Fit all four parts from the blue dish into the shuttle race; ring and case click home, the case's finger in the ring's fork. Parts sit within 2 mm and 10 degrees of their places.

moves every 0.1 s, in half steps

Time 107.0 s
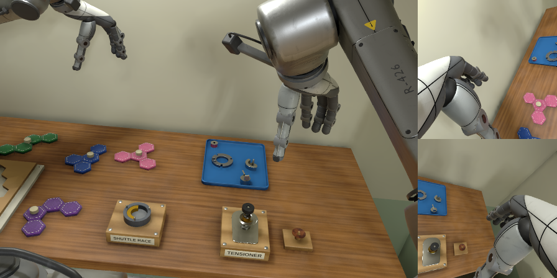C534 R543586385500600500564500577104t509490633i525612635m507613635r489613631e559568292 L446594473500600500436500423104t509510633i525388635m506387635r489387631e349583457

R498498498 L498498498
Li499500500m500502500
Li497500500m499521498r499511501
Li494500500m498547484r499545493
Li493500500m500558458r500563468
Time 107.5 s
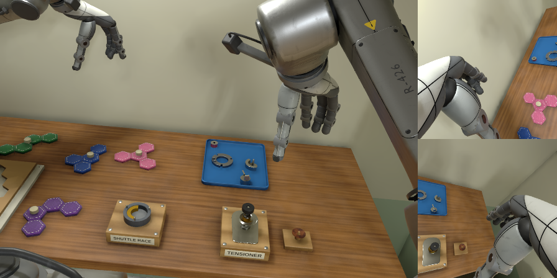C534 R543586385500600500564500577104t509490633i525612635m507613635r489613631e559568292 L445594473500600500436500423088t509510633i520388635m505424626r487419629e349582457

Lm501541454r501553444
Lm502517468r502524450
Lm501504487
Lm500501493r500500492
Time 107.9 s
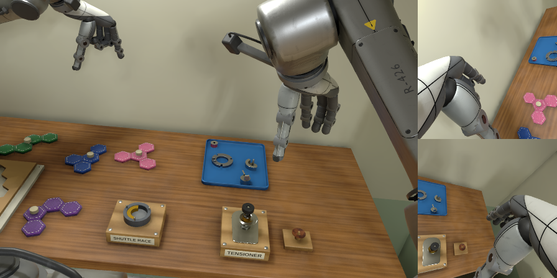C534 R543586385500600500564500577104t509490633i525612635m507613635r489613631e559568292 L445594473500600500436500423073t509510633i517389635m507453585r489457573e348582457

Lt500498501i499501500m500500495r500500498
L510504497t501494501i499504501
L528510496t501491501i499507501
L553522494500498500500t502490500i500507499
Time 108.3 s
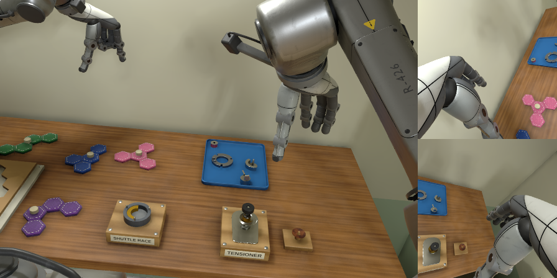C534 R543586385500600500564500577104t509490633i525612635m507613635r489613631e559568292 L449596473500600500436500423062t510504634i516398637m507453580r489457572e351583458

L575532490500496500500t501493500i500505499
L589538489500492500500i500503498
L595540488502490500500t500498499i500504499
L597540488502490498500t501494499i500508496
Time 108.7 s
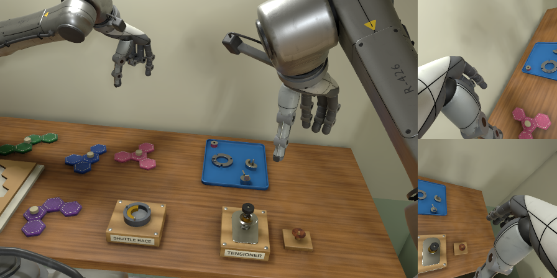C534 R543586385500600500564500577104t509490633i525612635m507613635r489613631e559568292 L468604471499600499440499420052t511497634i516404635m507453580r489457572e369589459

L597542488502490498500t502491496i500510493
L599542490502488498500t502490492i500510490
L599542490502486498500t503490490i501509492
L599542490500486498500t502490492i501509495
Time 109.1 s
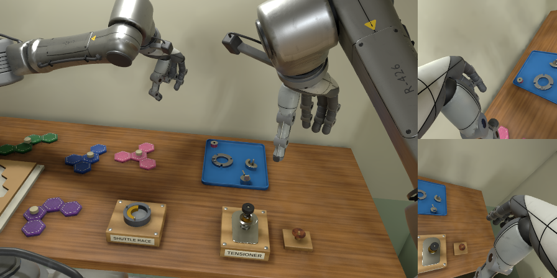C534 R543586385500600500564500577104t509490633i525612635m507613635r489613631e559568292 L489613469499600500448499415032t514483625i517418624m507453580r489457572e390594457

L597542490500486498500t502490496i501510499
L597544490502486498500t502492498i501510500
L597542490502486498500i501510500e595504463
L597542490502488498500t501497500i501506500
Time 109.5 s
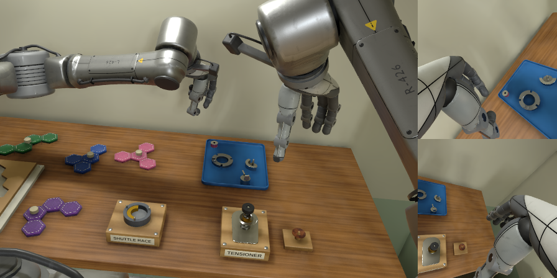C534 R544586385500600500564500577104t509490633i525612635m507613635r489613631e559568292 L510622467499600499456499410017t516475622i518430624m507453580r489457572e410596450

L597540492502486498500t501496500i501505500
L597544490502486498500t501494500i500503500
L595546490502488498500
L591554491500490498500t501495500
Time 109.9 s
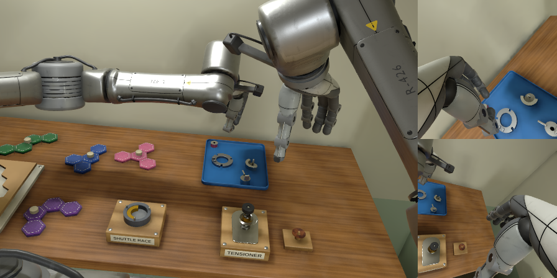C534 R544586385500600500564500577104t509490633i525612635m507613635r489613631e559568292 L530632465498600500464499407009t517469622i518433624m507453580r489457572e430595439

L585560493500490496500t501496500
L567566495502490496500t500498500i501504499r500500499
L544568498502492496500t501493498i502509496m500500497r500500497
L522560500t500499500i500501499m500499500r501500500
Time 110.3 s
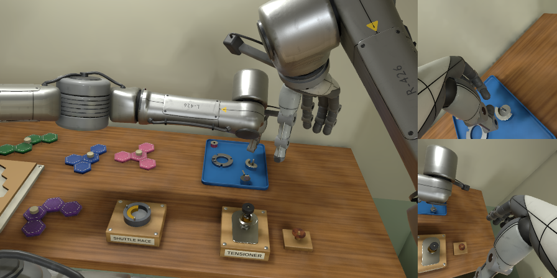C534 R544586385500600500564500577104t509490633i525612635m507613635r489613631e559568292 L543645464499600499470499405001t518463621i520439622m507453579r489457570e446596423

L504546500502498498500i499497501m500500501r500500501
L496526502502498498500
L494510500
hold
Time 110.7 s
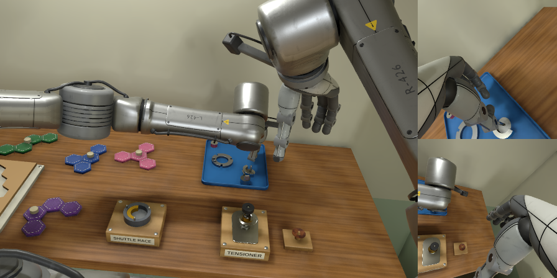C534 R543586385500600500564500577104t509490633i525612635m507613635r489613631e559568292 L544651464500600500471500404005t517465622i519435624m507453580r489457572e448598419

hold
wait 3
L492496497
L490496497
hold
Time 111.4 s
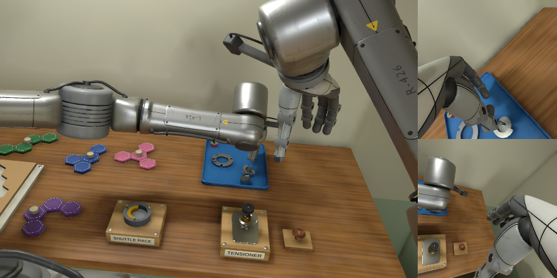C534 R544586385500600500564500577104t509490633i525612635m507613635r489613631e559568292 L544650464500600500471500404005t517465622i519435624m507453580r489457572e447599420

hold
hold
L494482496e504488500
L493472489500496500500e502484502
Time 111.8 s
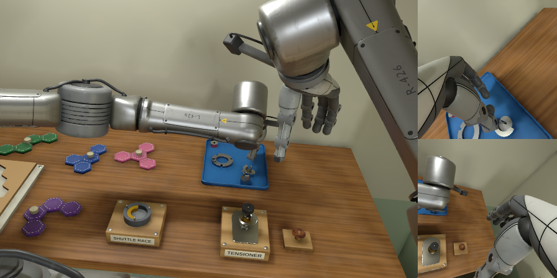C534 R544586385500600500564500577104t509490633i525612635m507613635r489613631e559568292 L543648464500600500471500404005t517465622i519435624m507453580r489457572e447598420

L484476471500488500500e498496504
L480496452498484500500e496512498
L483512463500488500500
L491520483
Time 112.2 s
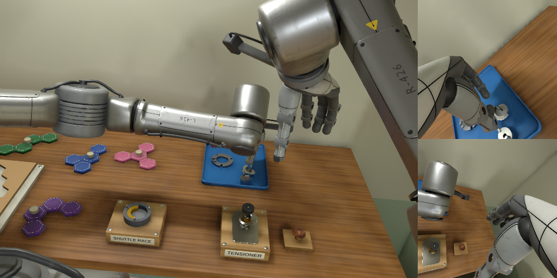C534 R543586385500600500564500577104t509490633i525612635m507613635r489613631e559568292 L541649457500600501480501402005t517465622i519435624m507453580r489457572e445600422

L496516498
hold
hold
hold
L496508498498498500500
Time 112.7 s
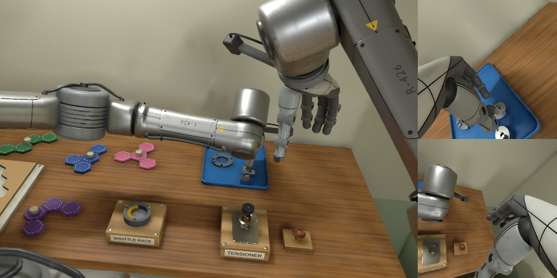C534 R544586385500600500564500577104t509490633i525612635m507613635r489613631e559568292 L541650457500600500480500402005t517465622i519435624m507453580r489457572e445601421

L496520498
L498528498
L496526500
L496518500
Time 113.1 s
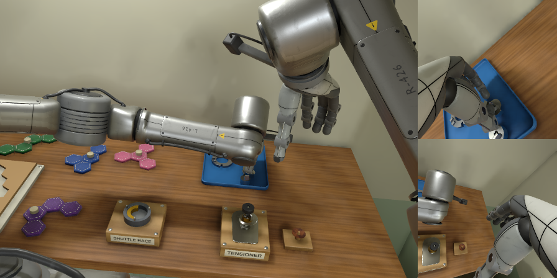C534 R544586385500600500564500577104t509490633i525612635m507613635r489613631e559568292 L541656457500600499481499402005t517465622i519435624m507453580r489457572e446603419

L496510500
hold
L496500498
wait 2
Lt500500501i500502500
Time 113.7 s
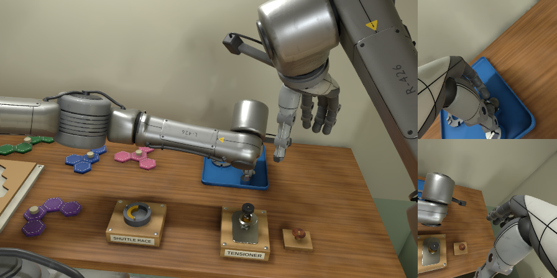C534 R544586385500600500564500577104t509490633i525612635m507613635r489613631e559568292 L541657457500600500480500402004t517464622i519435624m507453580r489457572e446603418

Lt500496501i500505500
hold
Lt501496500i501505500
Lt501495500i501505500
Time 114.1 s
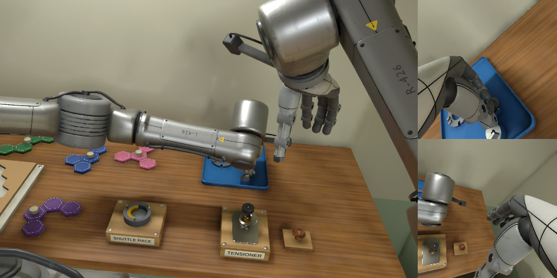C534 R544586385500600500564500577104t509490633i525612635m507613635r489613631e559568292 L541657457500600499481499402000t518460622i519439624m507453580r489457572e446603418

Lt501495500i501505500
Lt500499500i500500499
Lt500498498i500504497m500500499r500500499
Lt500494497i501508495m500500497r500500497
Lt501491497i502511495m500500496
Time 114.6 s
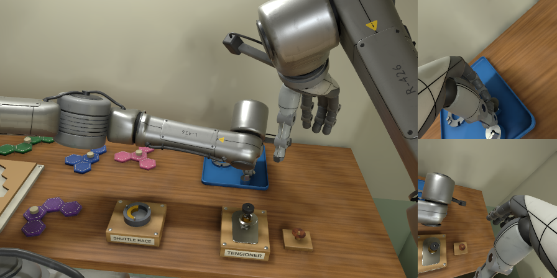C534 R544586385500600500564500577104t509490633i525612635m507613635r489613631e559568292 L541657457500600499481499402000t518459622i519441623m507453579r489457570e446604418

Lt501491497i502509496r500500497
Lt501491497m500500497r500500497
Lt500491497m500500497r500500497
Lt501491497m500500497r500500497
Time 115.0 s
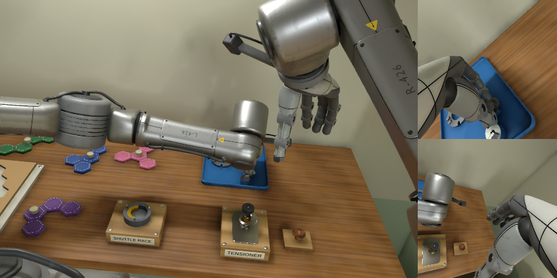C534 R544586385500600500564500577104t509490633i525612635m507613635r489613631e559568292 L541657457500600500481500402000t518458622i520442623m507453575r489457566e446604418

Lt501491497m500500497r500499497
L496494500
L496476500t501492497m500500497r500499497
L494456498500504500500
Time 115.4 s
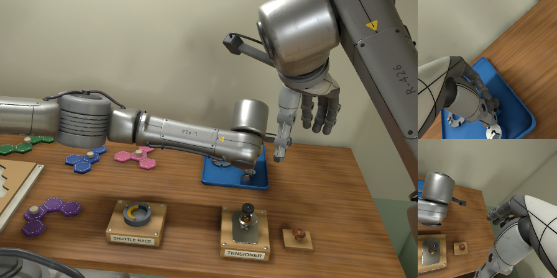C534 R544586385500600500564500577104t509490633i525612635m507613635r489613631e559568292 L541656457500600500481500402000t518458622i520442624m507453572r489456563e446603419

L489436493500526500500t501492497m500500497r500499498
L479428486498550498500e444488574
L466434479498566498500t501492497m500499498r500498499e423490586
L454446468498570500500
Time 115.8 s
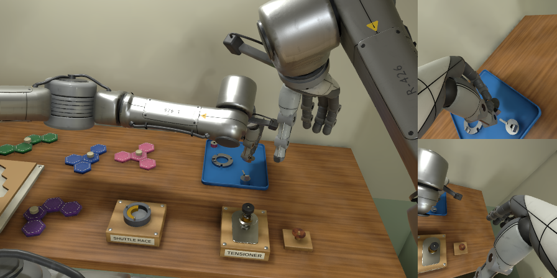C534 R544586385500600500564500577104t509490633i525612635m507613635r489613631e559568292 L538643455500600500453500412000t518458622i520442624m507453569r489454561e435601432

L449464462498572500500
L449476460496574500500
L449486460496574500500
L449492462496572500500e431494541
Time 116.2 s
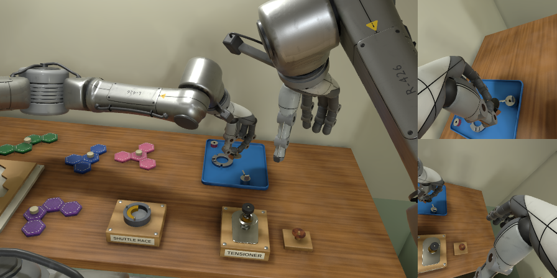C534 R544586385500600500564500577104t509490633i525612635m507613635r489613631e559568292 L528637447500600499416500447000t518458622i520442624m507452568r489453560e418602444

L451496464496572498500
L451498464496574498500
L453498464496574498500
L455498464496572498500
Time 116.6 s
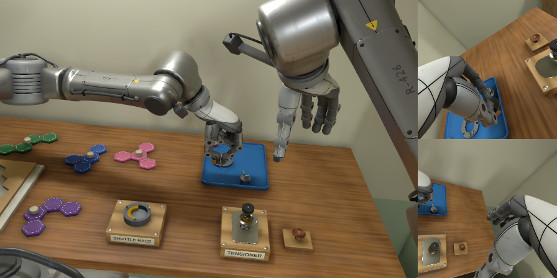C534 R543586385500600500564500577104t509490633i525612635m507613635r489613631e559568292 L518637439501600498400500495000t518458622i520442624m507452568r489453560e406600451

L455498464496572500500
L455498464498574500500
L455496464498574498500
L455498464496572498500
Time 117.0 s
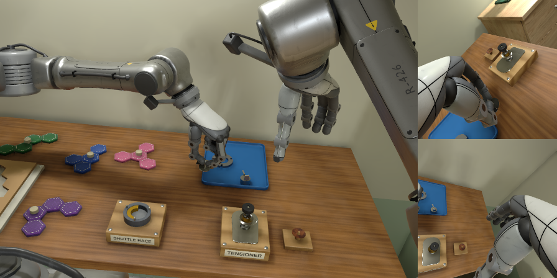C534 R544586385500600500564500577104t509490633i525612635m507613635r489613631e559568292 L510637432500600498411501545000t518458622i520442624m507452568r489453560e401596454

L455498464496572498500
L455498464496574498500
L455498464498574498500
L453498462498572498500
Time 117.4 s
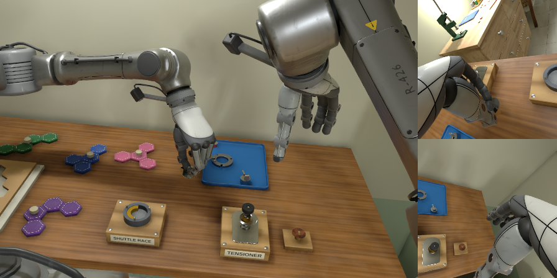C534 R543586385500600500564500577104t509490633i525612635m507613635r489613631e559568292 L501637425501600496445504583000t518458622i520442624m507452568r489453560e402596453

L451498462498572498500
L451500460498574498500
L449500458498574498500
L447500456498572498500
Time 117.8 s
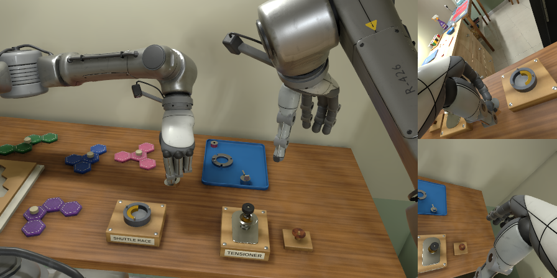C534 R543586385500600500564500577104t509490633i525612635m507613635r489613631e559568292 L491637417502600495493505600000t518458622i520442624m507452568r489453560e406597452

L444500453498572498500e525496492
L440502453498572498500
L439506455500566498500
L447512458500554500500e514496495
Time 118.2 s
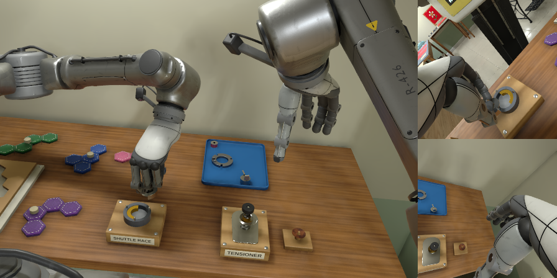C534 R544586385500600500564500577104t509490633i525612635m507613635r489613631e559568292 L479638408502600494541504591000t518458622i520442624m507452568r489453560e409597451

L466520471500534500500e512484499
L485524487498516502500e508490499
L494518498
hold
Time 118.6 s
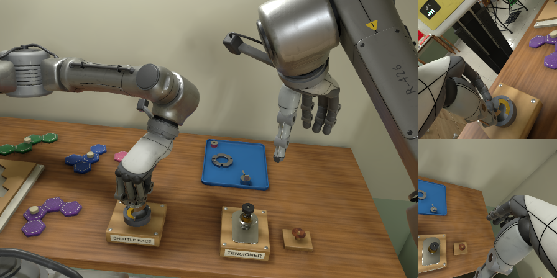C534 R544586385500600500564500577104t509490633i525612635m507613635r489613631e559568292 L475642404501600493555505583000t518458622i520442624m507452568r489453560e410595451

L498500500
hold
hold
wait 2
L500500500
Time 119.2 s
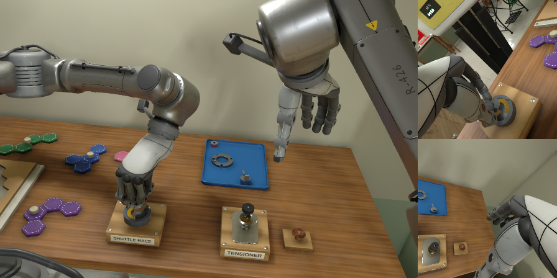C534 R544586385500600500564500577104t509490633i525612635m507613635r489613631e559568292 L475642404501600493555505583000t518458622i520442624m507452568r489453560e410595451

hold
L498498500
hold
hold
L498500500502494502500
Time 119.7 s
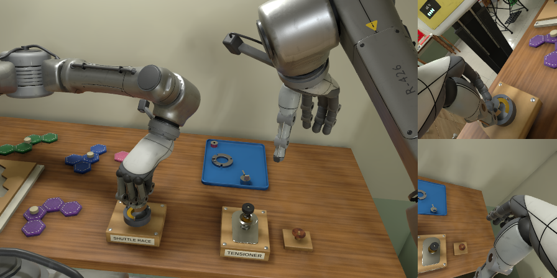C534 R544586385500600500564500577104t509490633i525612635m507613635r489613631e559568292 L476642404501600493555505584000t518458622i520442624m507452568r489453560e410595450

L500504502504492506500
L500510502
L498516500500498502500
L496520500500498500500
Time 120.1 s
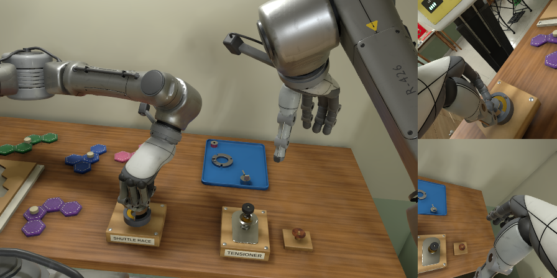C534 R544586385500600500564500577104t509490633i525612635m507613635r489613631e559568292 L476645404498600494551506586000t518458622i520442624m507452568r489453560e411596450

L496520500
L498518500
L498516500
L498512500t502491496i501508496m500499500
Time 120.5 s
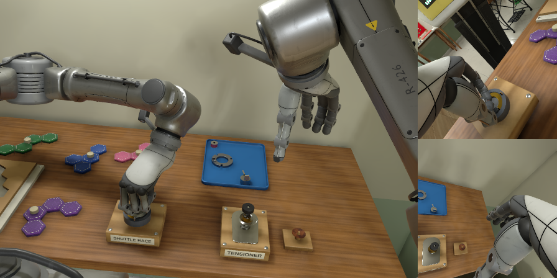C534 R544586385500600500564500577104t509490633i525612635m507613635r489613631e559568292 L476649404498600495551506586000t518458622i520442624m507452568r489453560e410599449

L496506500
L496502500
hold
hold
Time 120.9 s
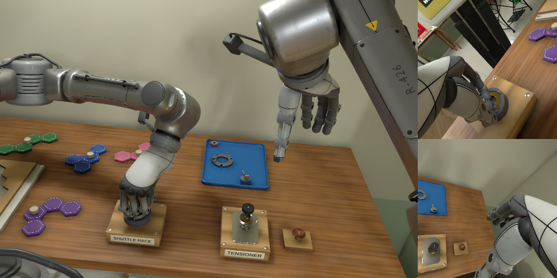C534 R544586385500600500564500577104t509490633i525612635m507613635r489613631e559568292 L476650404498600495551506586000t518458621i520442624m507451568r489453560e410599449

hold
Lt501496498i500504498
Lt500499500i500501500
Lt500501500i500499500
hold
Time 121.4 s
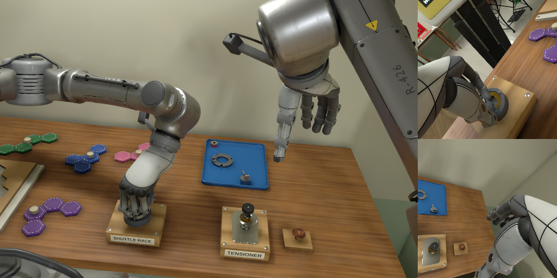C534 R544586385500600500564500577104t509490633i525612635m507613635r489613631e559568292 L476650404498600495551506586000t518459621i520440624m507451568r489453560e410599449

Lt500501500i500499500
Lt500502500i500499500
Lt499505500i500496500
hold
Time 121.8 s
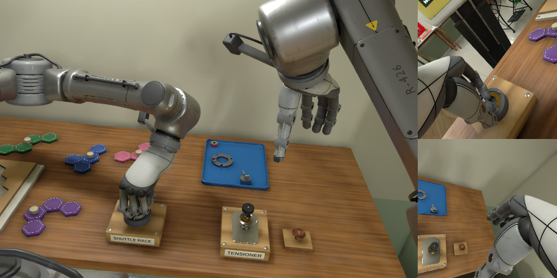C534 R544586385500600500564500577104t509490633i525612635m507613635r489613631e559568292 L476650404498600495551506586000t518460621i520438624m507451568r489453560e410599449

Lt499505501i500498500
Lt499505501
L498488500
L498470500
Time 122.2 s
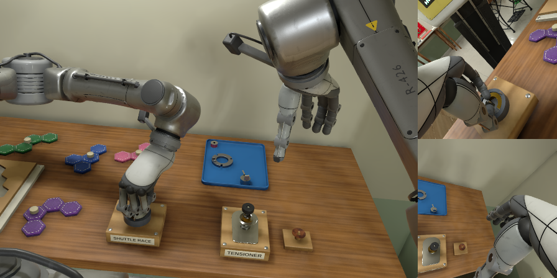C534 R544586385500600500564500577104t509490633i525612635m507613635r489613631e559568292 L476648404498600495551506586005t517465621i520437624m507451568r489453560e410599449

L505450512500486500500t500500501i499499500m500501503r500501503
L515440535500462500500t500498501i499498500m500502507r500501506
L525446558498444500500m500502508
L534466575498434500500m500501508r500501506e464476519
